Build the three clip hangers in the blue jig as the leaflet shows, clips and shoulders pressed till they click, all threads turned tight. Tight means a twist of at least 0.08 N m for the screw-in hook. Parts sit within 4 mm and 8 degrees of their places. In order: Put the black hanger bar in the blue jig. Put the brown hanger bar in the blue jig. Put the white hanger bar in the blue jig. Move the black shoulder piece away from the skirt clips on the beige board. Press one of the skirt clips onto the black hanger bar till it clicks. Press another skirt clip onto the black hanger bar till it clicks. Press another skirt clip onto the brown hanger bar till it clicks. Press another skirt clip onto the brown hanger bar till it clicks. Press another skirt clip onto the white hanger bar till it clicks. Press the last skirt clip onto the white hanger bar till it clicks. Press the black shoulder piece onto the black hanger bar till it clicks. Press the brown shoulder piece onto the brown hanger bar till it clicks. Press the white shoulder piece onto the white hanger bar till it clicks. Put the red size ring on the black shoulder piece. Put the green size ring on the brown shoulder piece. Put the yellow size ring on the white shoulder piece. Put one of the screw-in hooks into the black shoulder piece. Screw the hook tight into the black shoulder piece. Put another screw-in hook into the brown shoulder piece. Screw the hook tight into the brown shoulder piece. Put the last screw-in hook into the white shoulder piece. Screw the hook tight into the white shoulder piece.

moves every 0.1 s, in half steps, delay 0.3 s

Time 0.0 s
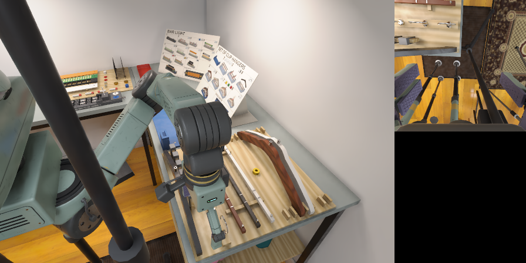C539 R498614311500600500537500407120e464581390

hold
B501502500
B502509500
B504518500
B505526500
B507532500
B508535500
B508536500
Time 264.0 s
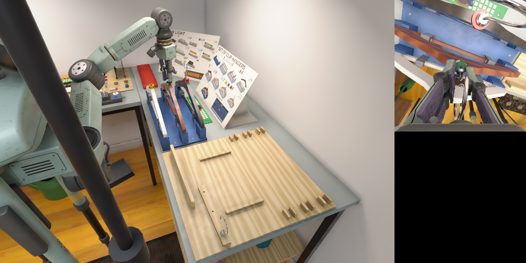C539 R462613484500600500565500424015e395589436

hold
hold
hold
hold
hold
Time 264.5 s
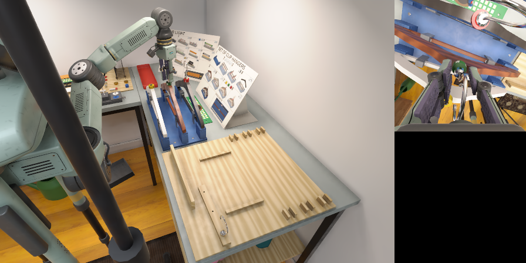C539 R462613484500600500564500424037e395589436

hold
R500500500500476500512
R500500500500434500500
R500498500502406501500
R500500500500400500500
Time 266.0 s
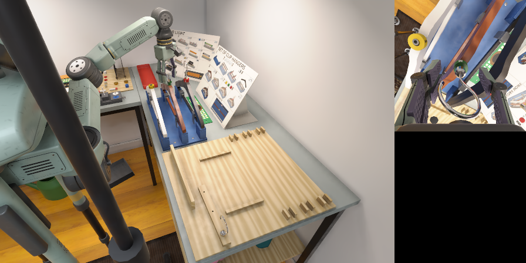C539 R462614484500600500542500591062e394587435

R500502500500396500500e499504502
R500500500500398500500
R500500500500394500500e499504502
R499500502500398500500
R500502500500396500500e500500500
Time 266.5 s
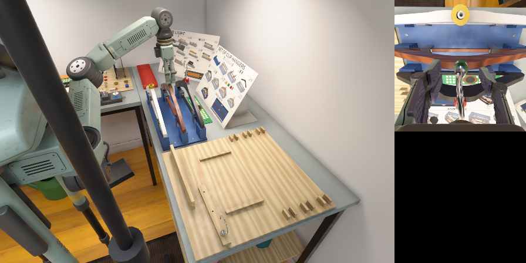C539 R462613484500600500448500585062e395586435

R500500500500396500500e500506503
R500500500500398500500
R500500500499396502500e501498498
R498498499500394500500
R500500500500398500500e500500500
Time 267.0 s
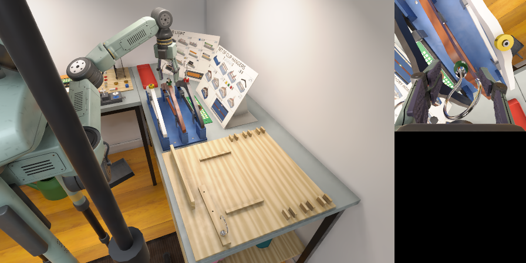C539 R462614484500600500400500505062e394586435

R500500500500398500500e502506504
R502502501500396500500
R500500500500394500500e502500501
R498498499500396500500
R500500500500396500500e502500501
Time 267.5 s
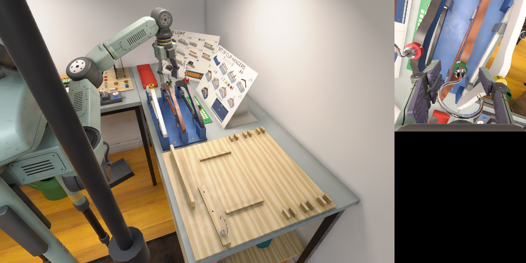C539 R462613484500600500449500414062e394586435

R500500500499398502500e503502503
R501502498500420500500e502506504
R500500500500464500500
R500500500500490500500
hold
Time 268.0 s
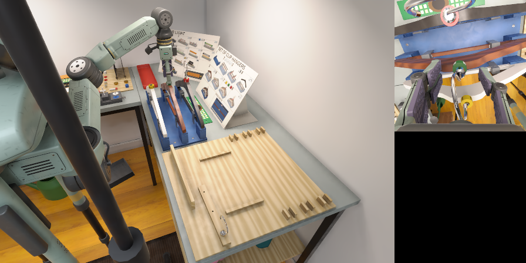C539 R462613484500600500528500404062e394587435

R500500500500500500474
hold
hold
hold
hold
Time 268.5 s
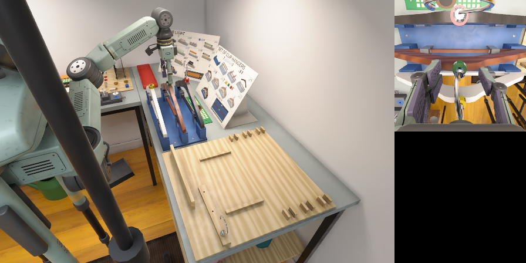C539 R462613484500600500533500405057e395587435

hold
R500500500500500500464
hold
hold
hold
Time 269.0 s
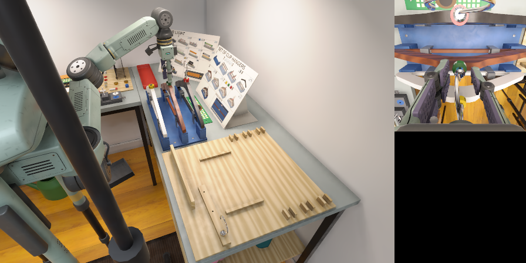C539 R462613484500600500533500405036e395587435

hold
hold
hold
hold
hold
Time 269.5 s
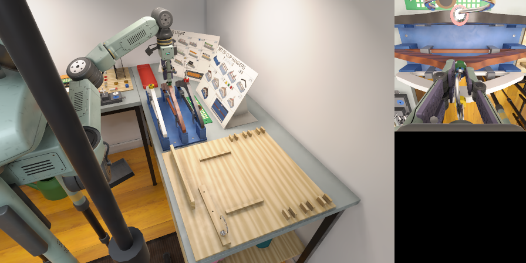C539 R462613484500600500532500405016e395587435

hold
R500500500500524500500
R500500500500566500500e500498500
R500500500500594500500e500494497
R500500500500604500500
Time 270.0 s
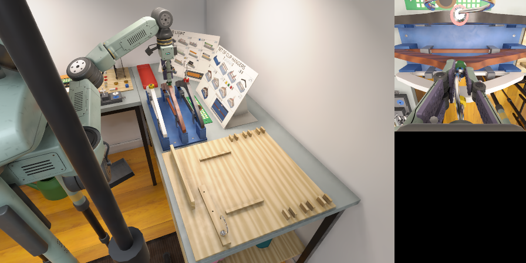C539 R462613484500600500526500403016e395587435

R500500500500604500500
R500500500500602500500
R500500500500604500500e498500499
R500500500500604500500
R500500500498604499500
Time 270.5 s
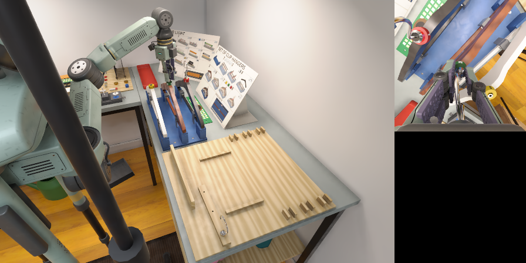C539 R462613484500600500437500423016e395588436

R500500500498604499500e500506503
R500500500500604500500e497488495
R500500500501604498500
R500500500501602498500
R500500500500606500500e500502500
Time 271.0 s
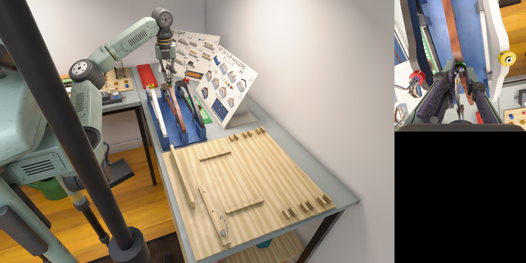C539 R462614484499600500401499510016e395588436

R502500501500604500500e499488494
R500500500498604499500
R500500500498604499500
R500500500500604500500e500498500
R500500500500602500500
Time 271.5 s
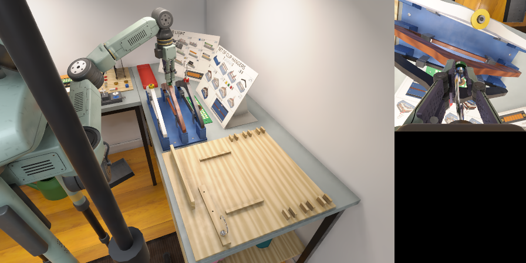C539 R462614484500600500462500593016e395588436

R500500500500602500500e500500500
R500500500500604500500
R500500500500606500500e500494497
R500500500500604500500
R500500500500602500500
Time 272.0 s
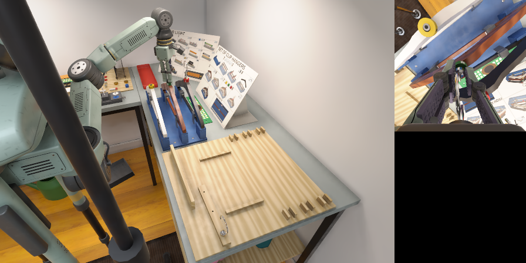C539 R462614484500600500547500588016e395589436

R500500500500604500500e500500500
R500500500500604500500e498488496
R500500500500602500500
R500500500500604500500
R500500500500602500500
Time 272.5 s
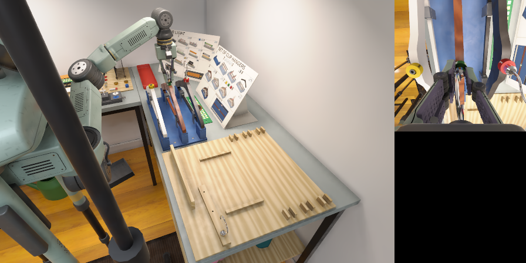C539 R462614484500600500600500510016e394588436

R500500500500604500500
R500500500500580500500
R500500500500538500500
hold
hold
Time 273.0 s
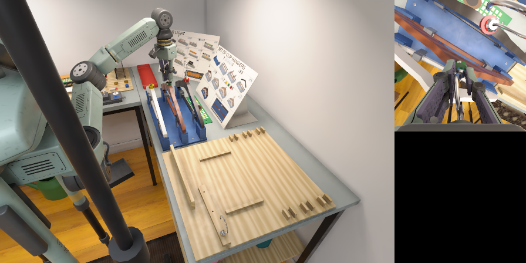C539 R462614484500600500568500427016e395591437

R500500500500500500534
hold
hold
hold
hold
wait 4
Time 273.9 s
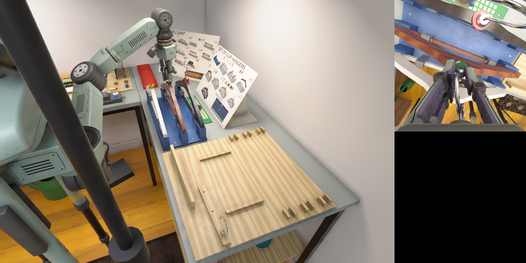C539 R462614484500600500565500424022e395591437

hold
hold
hold
R500500500500492500512
R500500500500456500500
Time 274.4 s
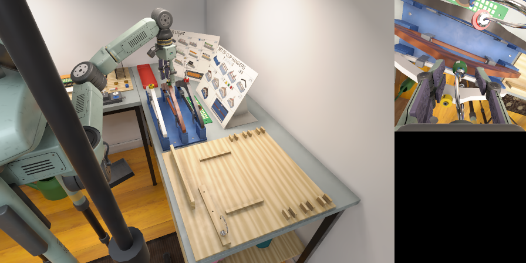C539 R462614484500600500565500424050e395591437

R500500500500420500500
R500498500500404500500
R500498500500400500500
R498500499500398500500
R500500500500398500500
